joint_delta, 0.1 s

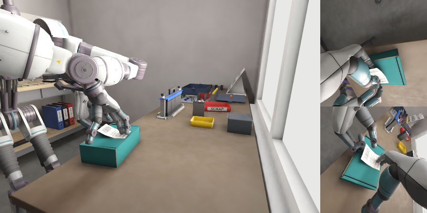R joints 121 33 -113 103 97 -43 -36, 681 -2 98, 21 -18 -96, -11 97 -20, 119, tips 22 -29 142, 30 147 143, 6 146 144. L joints 91 41 -87 133 39 -88 -56, 584 74 106, 84 28 -47, 29 50 81, 11, tips 21 -36 153, 23 -80 155, 9 -55 93. Torso joints 471. Base. Camera 1136 -410 364, -50 83 -26, 86 52 0

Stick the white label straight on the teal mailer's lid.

R505490489498484493518500t500501500i501494503m500500500 L500499500498500501499499t500500500i500499500m500500499 B500500500
